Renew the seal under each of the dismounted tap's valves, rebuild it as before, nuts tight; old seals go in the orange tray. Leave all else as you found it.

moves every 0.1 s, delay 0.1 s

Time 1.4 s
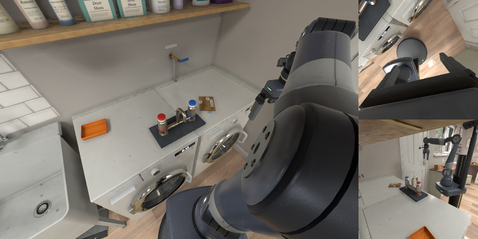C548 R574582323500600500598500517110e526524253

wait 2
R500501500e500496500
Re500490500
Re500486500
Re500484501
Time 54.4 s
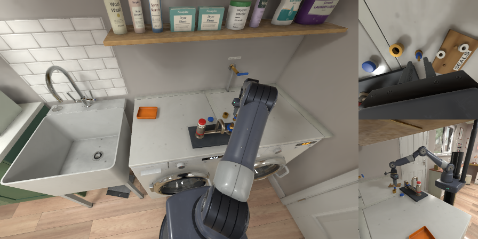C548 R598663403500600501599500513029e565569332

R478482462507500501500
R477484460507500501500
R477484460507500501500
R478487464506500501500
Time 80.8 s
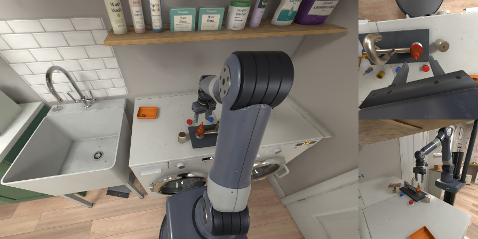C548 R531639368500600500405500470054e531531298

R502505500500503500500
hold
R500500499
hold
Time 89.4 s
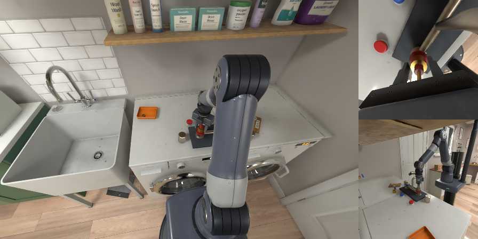C548 R532658368500600500577500436049e531538310

R501499500500558500500
R501500499500557500500
R500500499500555500477
R500500499500538500500
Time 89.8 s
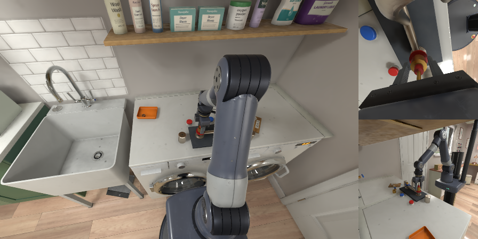C548 R532658368500600500502500400049e532538310

R500499500500515500500
hold
R501499500501498500500
R501499500501480500500
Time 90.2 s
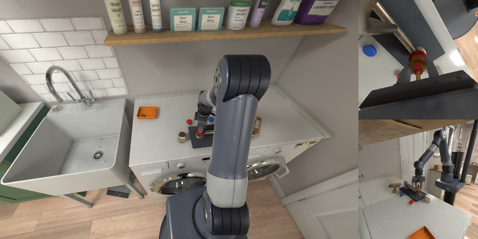C548 R532659367500600500478499402037e532538310

R501499500500458500500
R501499500501446500500
R501499501501443500500
R500499501501443500500
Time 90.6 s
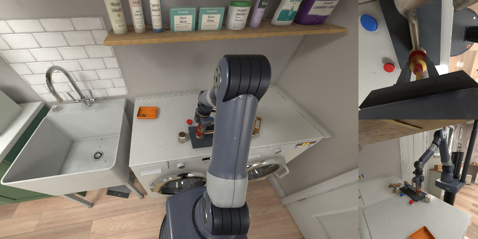C548 R532658367500600499539500408037e532538310

R500499501501442500500
R500499501501443500500
R500499501501443500500
R500499501500442500500
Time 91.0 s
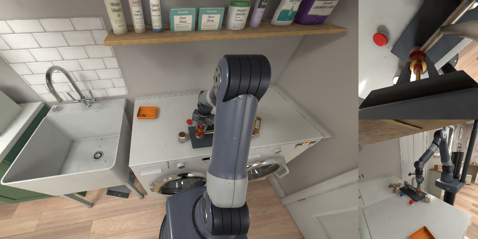C548 R532658367500600500595500469037e531538310

R500499502500442500500
R500499502500442500500
R499499502500443501500
R499499501500443501500
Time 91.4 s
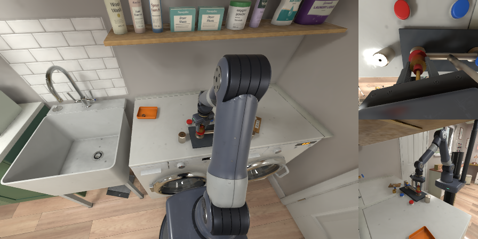C548 R532658367500600500585500553037e531538310

R499499501500443501500
R499499501500443500500
R499499501500442500500
R499499501500442500500
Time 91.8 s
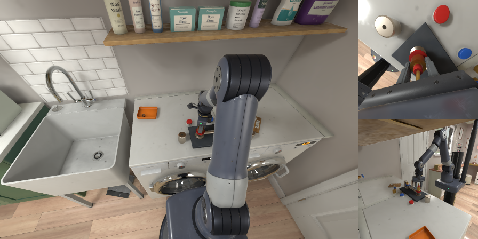C548 R532658367500600500517500599037e531537310

R499499501500443500500
R499499500500443500500
R499499500500443500500
R499499500499443500500
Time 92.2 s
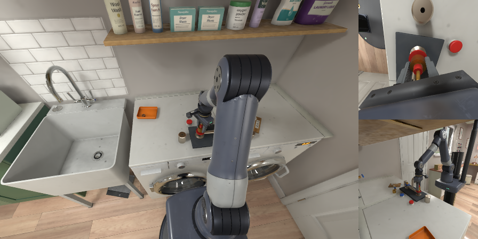C548 R532658368500600500436500577037e532537310

R499499500500444500500
R499499500500462500500
R499499500500485500500
hold
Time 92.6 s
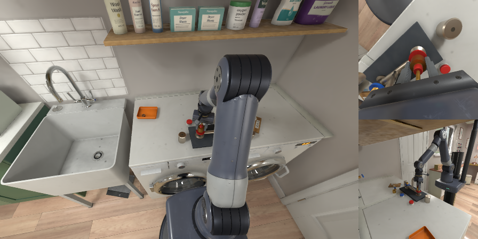C548 R532658368500600500402500522037e532537310

hold
R499499499500500500512
hold
hold
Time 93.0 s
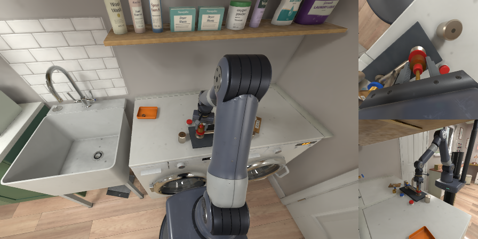C548 R532658368500600500402500521046e532537310

hold
R501500500500509500500
R501500500500531500500
R501500499500550500500
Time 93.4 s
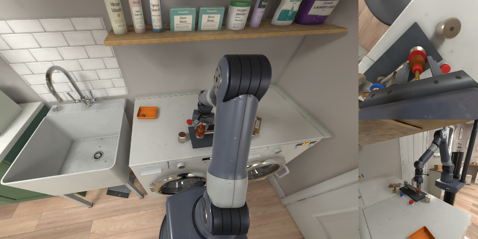C548 R532658368500600500405500532049e532537310

R500499499500556500500
R500499499500557500500
R500499499500557500500
R500500499500557500500
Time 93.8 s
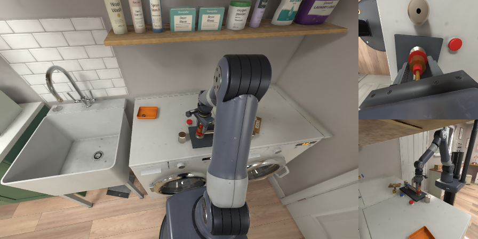C548 R532658368500600500461500592049e532537310

R500500500500556500500
R501500500500557500500
R501499499500557500500
R500499499500557500500
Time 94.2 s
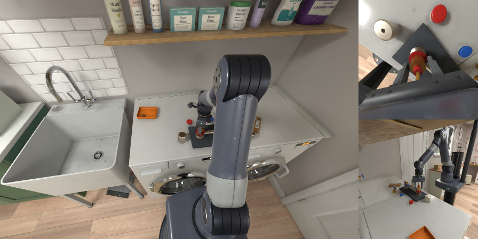C548 R532658368500600500544500590049e532538310

R500500499500556500500
R500500500500557500500
R501499500500557500500
R501499499501557500500
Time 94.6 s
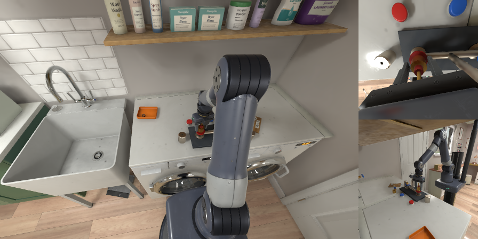C548 R532658368500600500596500526049e531538310

R500500499501556500500
R500500499500556501500
R500499500500557501500
R501499499500558500500
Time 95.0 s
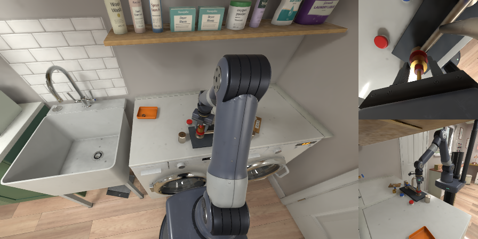C548 R532658368500600500583500445049e532538310

R500499499500557500500
R500500499500557500500
R500500500500557500500
R501500500500547500477
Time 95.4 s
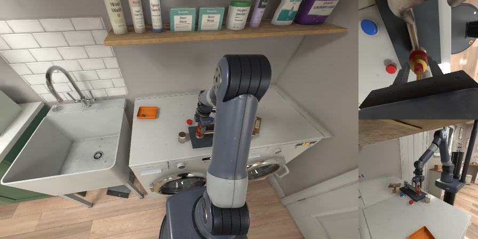C548 R532658368500600500512500401049e532538310

R501499499500527500500
R500499499
hold
R500499500501490500500
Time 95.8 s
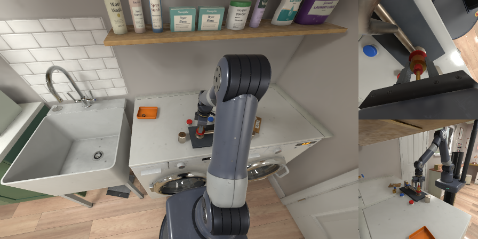C548 R532658367500600499478499402037e532538310

R500499500501469500500
R500499500500451500500
R500499501500444500500
R500499501501443500500
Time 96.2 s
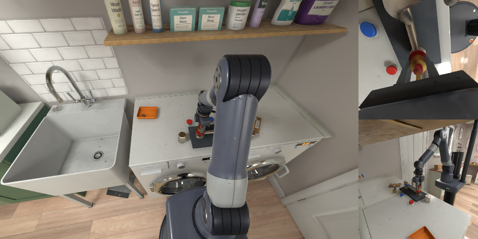C548 R532658367500600499529499404037e532538310

R500499501501442500500
R500499501500442500500
R500499501500443500500
R500499501500442501500
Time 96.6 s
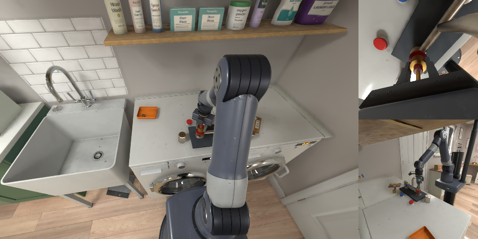C548 R532658367500600500591499460037e531538310

R500499501500443501500
R500499501500443500500
R499499501500443500500
R499499501500443500500
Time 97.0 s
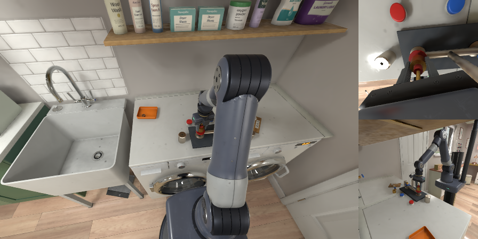C548 R532658367500600500590500543037e531537310

R499499501500442500500
R499499501500443500500
R499499501500444500500
R499499501500443500500
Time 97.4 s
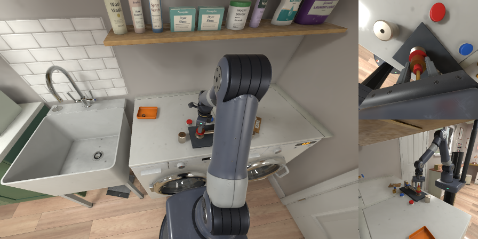C548 R532658367500600500527500596037e531537310

R499499501500443500500
R499499500500443500500
R499499500500443500500
R499499500500442500500
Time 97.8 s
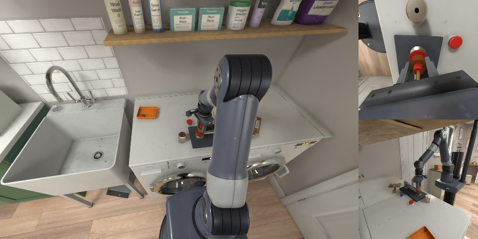C548 R532658368500600500445500583037e532537309

R499499500500443500500
R499499500500451500500
R499499500500473500500
hold
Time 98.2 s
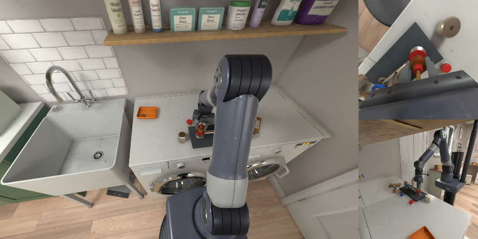C548 R532658368500600500403500524037e532537309

hold
R500500499500500500500
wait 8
R500500499500500500512
hold
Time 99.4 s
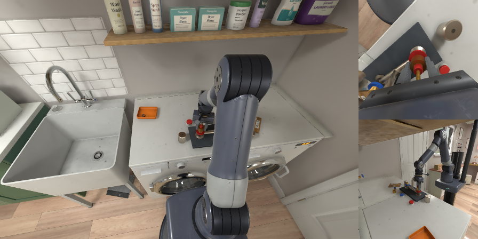C548 R532658367500600500402500521037e532537309

hold
R501499500
R501499500500511500500
R500499500500533500500
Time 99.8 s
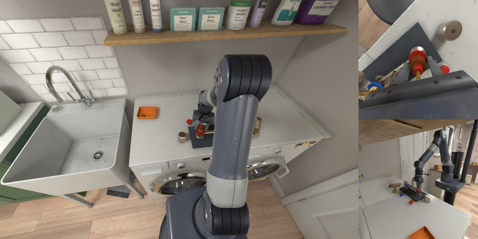C548 R532658367500600500402500521049e532537309

R500499500500549500500
R500499500500555500500
R500499500500556500500
R500500499500556500500
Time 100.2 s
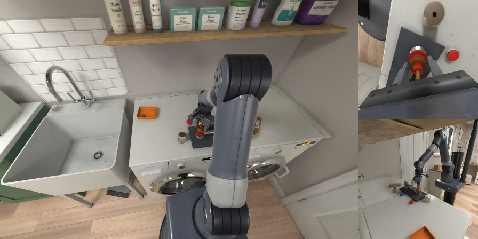C548 R532658368500600500433500575049e532537309

R500500499500556500500
R500499499500555500500
R500499499500555500500
R501500499500556500500
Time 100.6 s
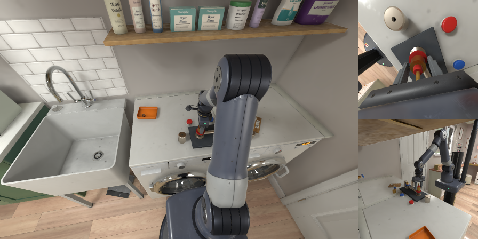C548 R532658368500600500511500599049e532537309

R501500500500556500500
R500499500500556500500
R500499499500555500500
R500500499500555500500
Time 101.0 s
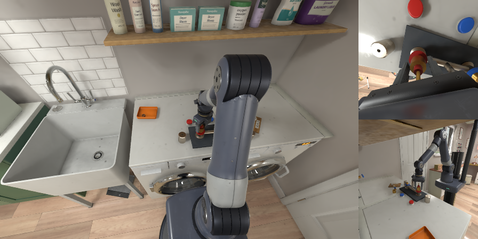C548 R532658368500600500581500558049e531537309

R501500499500555500500
R501500500500555500500
R500499500501555500500
R500499499501556500500
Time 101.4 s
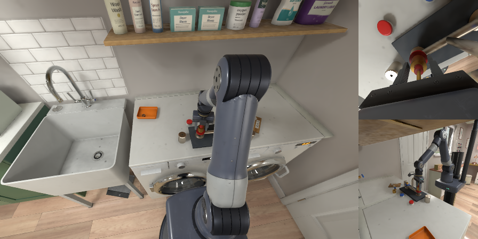C548 R532658368500600500598499479049e532538310

R500499499500556501500
R501500499500556501500
R501500500500546500477
R500500499500523500500
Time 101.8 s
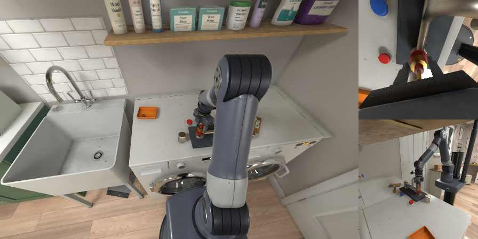C548 R532658368500600500549500413049e532537309

hold
R500499501
hold
hold
R500499501500489500500
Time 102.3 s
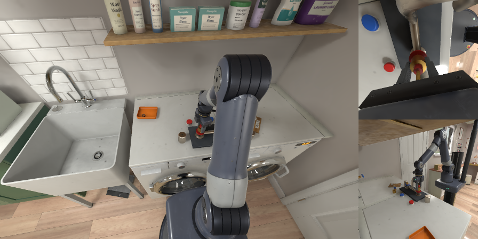C548 R532658367500600500530500405037e532537310

R500499501501466500500
R500499501501447500500
R500498501500441500500
R500498501500439500500
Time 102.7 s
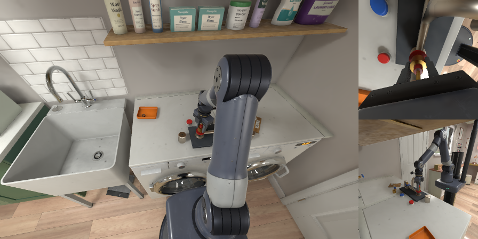C548 R532658367500600500568500427037e532537310

R500498501500440500500
R500498501500440500500
R500498501500440500500
R500497501500439500500
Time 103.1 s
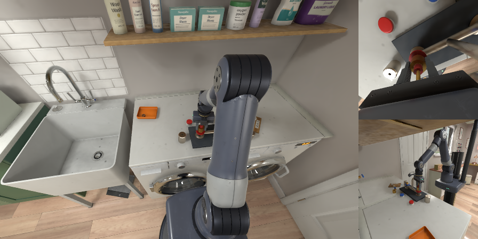C548 R532658367500600500600500507037e532537310

R500497501500440500500
R499497501500439500500
R499497501500439500500
R499497501500439500500
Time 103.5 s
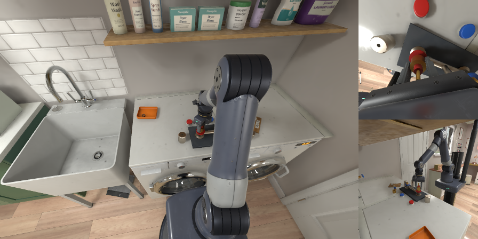C548 R532658367500600500558500582037e531537309

R499496501500440500500
R499496500500440500500
R499496500500439500500
R499496500500440500500
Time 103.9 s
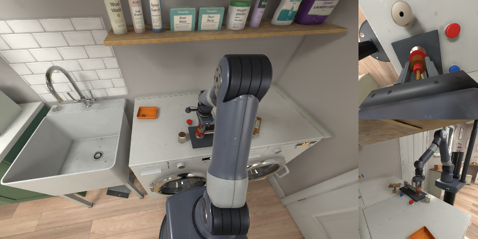C548 R532658367500600500472500596037e531537309

R499496500500440500500
R499496500500451500500
R500496500500474500500
R500496500
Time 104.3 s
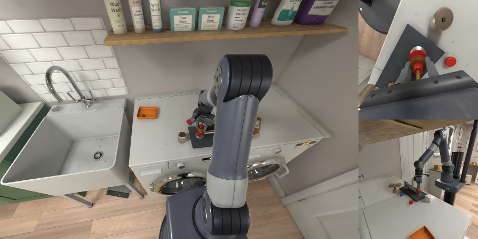C548 R532658367500600500410500544037e532537309

R500498500500499500500
hold
R500494499
R500483499
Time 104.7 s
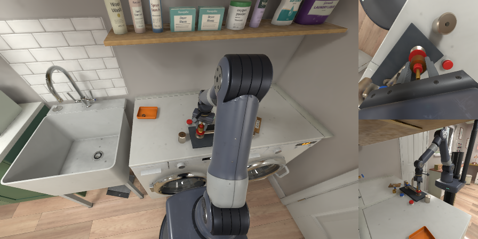C548 R532657368500600500408500539037e532537309

R500472499
R500464499
R500462499500501500500
R498463500500504500500
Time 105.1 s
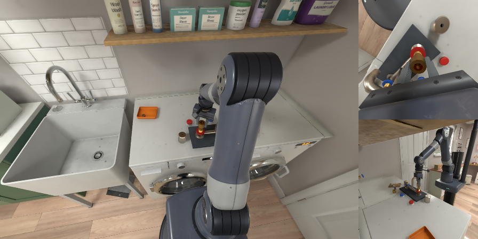C548 R532646368500600500408500539037e532533302

R494473502500511500500
R488488505500522500500
R482503507500533500500
R478513508500543500500
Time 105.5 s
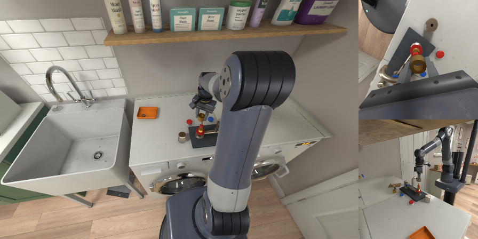C548 R529635369500600500416500554037e531531297

R477519509500548500500
R477522509500550501500
R479523508500550501500
R481524507500550500500
